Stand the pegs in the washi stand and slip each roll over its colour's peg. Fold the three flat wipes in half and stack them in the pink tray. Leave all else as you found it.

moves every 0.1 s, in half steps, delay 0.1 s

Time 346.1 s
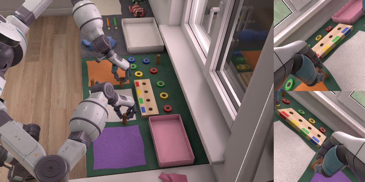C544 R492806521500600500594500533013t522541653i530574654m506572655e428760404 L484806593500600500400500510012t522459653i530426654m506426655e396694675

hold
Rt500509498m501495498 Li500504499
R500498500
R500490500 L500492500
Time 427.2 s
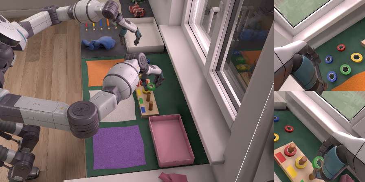C544 R526792565501600501590499545039t522527653i530587654m506587655e452734448 L495786657500600499401500483062t521484653i530401655m505401655e368767698

R493510481500514500500
R497518491t501512498i500494499m500494498e499498496
R499518498t501510498i500495499m500495498e501500502
R500508500498500501500
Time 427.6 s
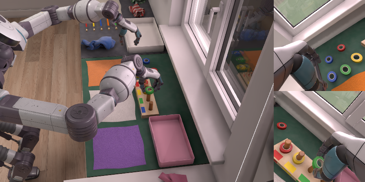C544 R524795561501600501593499537040t522527653i530587654m505587655e452734446 L495787657500600500401500483062t521484653i530401655m505401655e369768698

hold
hold
R500502500
hold
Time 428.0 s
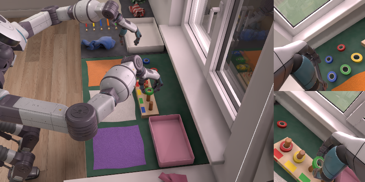C544 R524795561501600500593499537040t522527653i530587654m505587654e452734446 L495786657500600500401500483062t521484653i530401655m505401655e368768698

hold
R502500501
hold
hold
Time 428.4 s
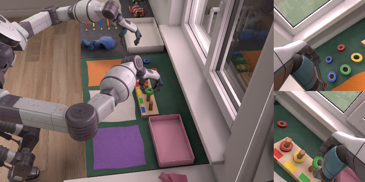C544 R525796561501600500593500537040t522527653i530587654m505587654e452734446 L495786657500600500401500483062t521484653i530401655m505401655e368768698

hold
R498504499502500501500
R496508499504500501500
R496512499
R498512499
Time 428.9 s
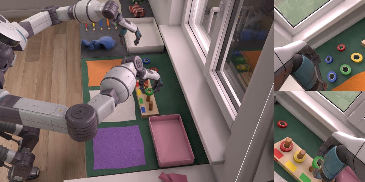C544 R524797561500600502593499537040t522527653i530587654m505587654e452735445 L495786657500600500401500483062t521484653i530401655m505401655e368768698

R500512500
R500514500
R500518500
R500520500
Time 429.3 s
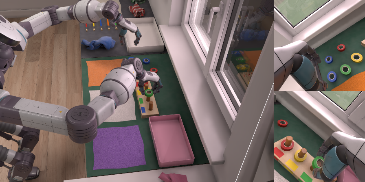C544 R524800561500600502593499537040t522527653i530587654m505587654e452737445 L495786657500600500401500483062t521484653i530401655m505401655e368768698

R500524500
R500526500
R500528500e501510502
R500526500e500508500
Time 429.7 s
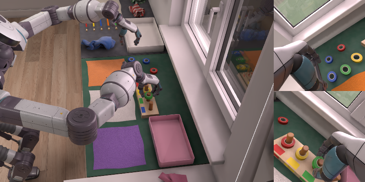C544 R524805561500600502593499537040t522527653i530587654m505587654e452740446 L495787657500600500401500483062t521484653i530401655m505401655e368768698

R500524500e500510500
R500520500e500510500
R500516500e501508502
R500510500e501506502
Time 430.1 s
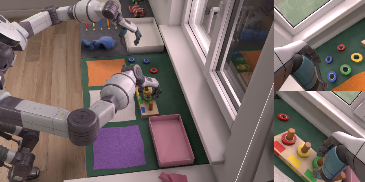C544 R524810561500600502593500537040t522527653i530587654m505587654e452742446 L495786657500600500401500483062t521484653i530401655m505401655e368768698

R500506500e500502500
hold
hold
hold
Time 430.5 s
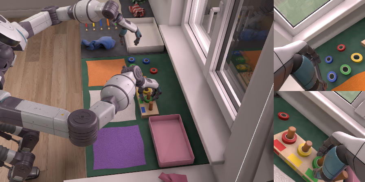C544 R524811561500600502593499537040t522527653i530587654m505587654e452742446 L495786657500600500401500483062t521484653i530401655m505401655e368768698

Rt500510499m501496499
hold
R500498500
R500498500
hold
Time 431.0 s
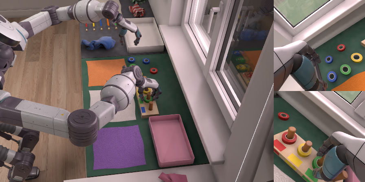C544 R524811561500600502593499537040t522527653i530587654m506587654e452742446 L495786657500600500401500483062t521484653i530401655m505401655e368768698

hold
Rt500505499i500498499m500498499
Rt500500499i500499500m500499500
Rt500499500i500501500m500501500
hold
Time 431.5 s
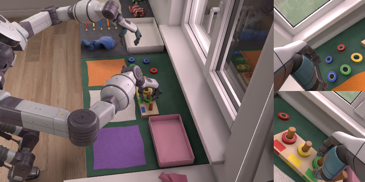C544 R524811561500600502593499537042t522525653i530587654m506588655e452742446 L495786657500600500401500483062t521484653i530401655m505401655e368768698

Rt500499500i500501500m500501500
Ri500502500m500501500
Rt500495500i500505500m500505500
Rt500493500i500508500m500508500
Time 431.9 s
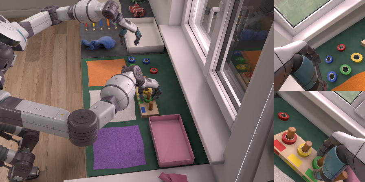C544 R524811561500600502593499537045t521524653i530589654m506589655e452742446 L495786657500600500401500483062t521484653i530401655m505401655e368768698

Rt500493500i500508500m500509500
Rt500496500i500506500
hold
hold
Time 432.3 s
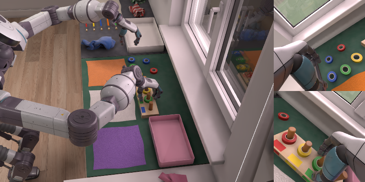C544 R524811561500600502593499537062t521517653i530599654m506599655e452742446 L495786657500600500401500483062t521484653i530401655m505401655e368768698

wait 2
R500490500 L500502500
R500478500 L500504500
R500460500 L502506501
R500448500 L502506501
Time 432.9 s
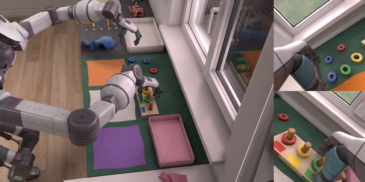C544 R524807561500600502593499537062t521517653i530599654m506599655e452740446 L495787657500600500401500483062t521484653i530401655m505401655e368768698

R499434498e496464493 L502508499
R497428491e493460488 L502510499
R490442465500502500500e485464466 L502512499
R483464438500504500500 L502512499
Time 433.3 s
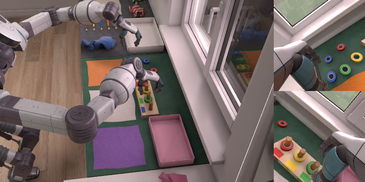C544 R524793560500600502593499537063t521517653i530599654m506599655e451733442 L496789657500600500401500483062t521484653i530401655m505401655e369769698

R479486418500506500500 L503514497
R478496416499506502500 L505514497
R476500415499504502500e463496424 L504518499
R475500417499504502500e462496428 L504520501
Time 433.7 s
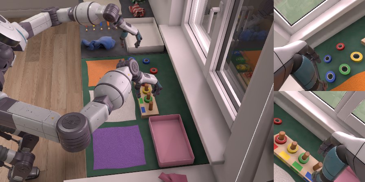C544 R519791542501600502595499533063t521517653i530599654m506599655e444732426 L497792656500600500401500483062t521484653i530401655m505401655e369770697

R476500415499506502500e460498431 L504520499501502498500e496504501
R476502415499506502500e458500433 L507522498e498500499
R478500416498506501500e455502434 L506524500
R478502416498504501500e453502435 L504526499
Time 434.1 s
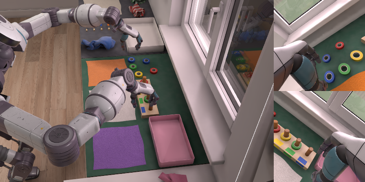C544 R514790524501600502596499529063t521517653i530599654m506599655e434732411 L498797656501600500401500484062t521483653i530401655m505401655e368771697

R478500416499504502500e452502439 L504526499
R476498415499506502500e446500437 L507522498
R476498415499506502500 L505520497
R475498417500506500500 L504518499
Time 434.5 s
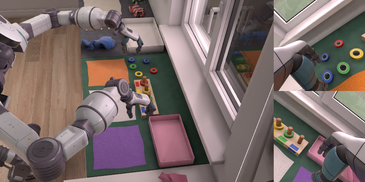C544 R509790506501600501597499525063t521517653i530599654m506599655e423733397 L499802656501600500401500484062t521483653i530401655m505401655e368772697

R475504417 L502524501
R478502416498504501500e441500448 L502518501
R478500416498506501500 L500516500
R475498417499506502500 L500514500
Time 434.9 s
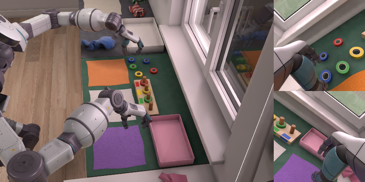C544 R503791488501600501598499522063t521517653i530599654m506599655e410734385 L499806656500600500401500484062t521484653i530401655m505401655e368774697

R477498420499506502500 L500510500
R479502425 L501512498
R484500436500504500500 L500510500
R486500450e459502477 L500510500
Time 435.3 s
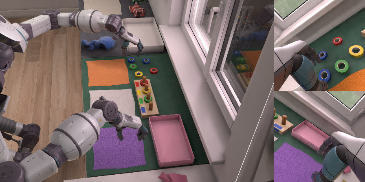C544 R499791471500600501598499518063t521517653i530599654m506599655e397737377 L499809656501600500401501484062t521484653i530401655m505401655e368774696

R489500467e471496485 L499506502
R493500481498502501500 L500504500
R499500491 L502502501
hold
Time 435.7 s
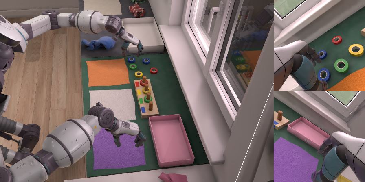C544 R497790465500600500599500517063t521517653i530599654m506599655e393736375 L499810656501600500401501484062t521484653i530401655m505401655e367775696

hold
R500500500
hold
L500500500502504501500
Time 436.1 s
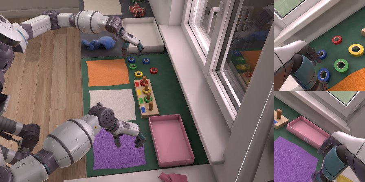C544 R497790465500600500599500516063t521517653i530599654m506599655e393736375 L500810656501600500401500484062t521484653i530401655m505401655e368775696

L500500500502506501500
L500502500500510500500
L498502499498514499500
L498502499498520499500
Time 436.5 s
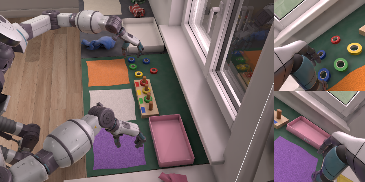C544 R497791465500600500599500516063t521517653i530599654m506599655e393736375 L499810656500600500400500492062t521484653i530401655m505401655e367774697

L499502502500524500500
L499504502500528500500
L499504502500532500500
L498504499500532500500
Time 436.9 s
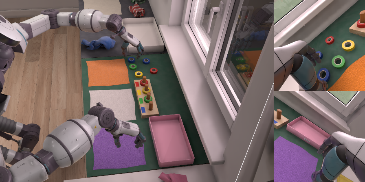C544 R497791465500600500599500516063t521517653i530599654m506599655e393736375 L499811656501600500401500513062t521484653i530401655m505401655e366774697

L498504499500532500500
L498504499498532501500
L500504500498532501500
L500504500500530500500
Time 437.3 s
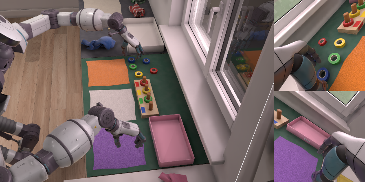C544 R497790465500600500599500516063t521517653i530599654m506599655e393736375 L499812656501600500407500536062t521484653i530401655m505401655e367774697

L500504500500528500500
L498504499499524502500e507500498
L500504500499518502500
L500506500500512500500
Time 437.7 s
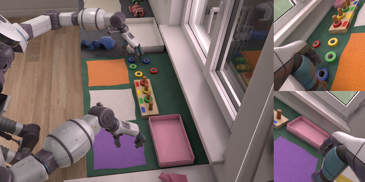C544 R497791465500600500599500516063t521517653i530599654m506599655e393737375 L499812656500600500415500552062t521484653i530401655m505401655e369775696

L500512500500506500500
L498516501
L498520499
L500520500
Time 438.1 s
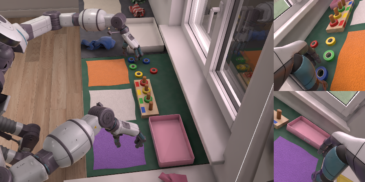C544 R497790465500600500599500516063t521517653i530599654m506599655e393737375 L499816656500600500416500555062t521484653i530401655m505401655e368776696

L500518500
L500510500
hold
hold
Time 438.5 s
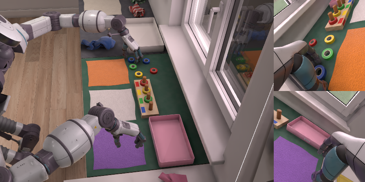C544 R497791465500600500599500516063t521517653i530599654m506599655e393737375 L499818656500600500416500554062t521483653i530401655m505401655e368777696

Lt500497500i500502500m500502500
Lt500494500i500505500m500505500
Li500505500m500505500
Lt500496500i500505500m500505500
Lt500496500i500505500m500505500
Li500506500m500505500
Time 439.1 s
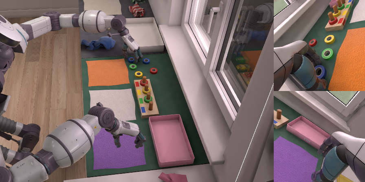C544 R497791465500600500599500516063t521517653i530599654m506599655e393737375 L499818656500600500416500554050t521478653i530407655m505407655e368777696

Lt500496500i500506500m500505500
Lt500496500i500506500m500505500
Lt500501500i500506500m500501500
Lt500499500i500502500m500501500
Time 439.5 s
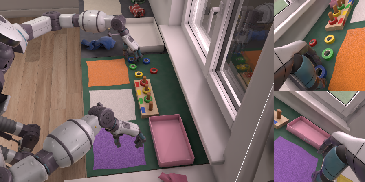C544 R497791465500600500599500516063t521517653i530599654m506599655e393737375 L499818656500600500416500554041t522475653i530413655m505412655e368777696

Lt500493499i500503499m501502499
Lt501487498i500506498m501504499
Lt501489498
Li500507499m500505499
hold
Lt500490499
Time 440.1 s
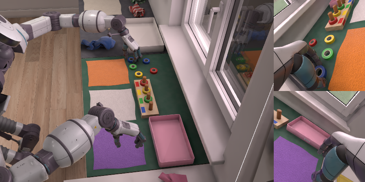C544 R497791465500600500599500516063t521517653i530599654m506599655e393737375 L499818656500600500416500554039t522474653i530415655m506413655e368777696

hold
L500500500
L500492500
L500480500
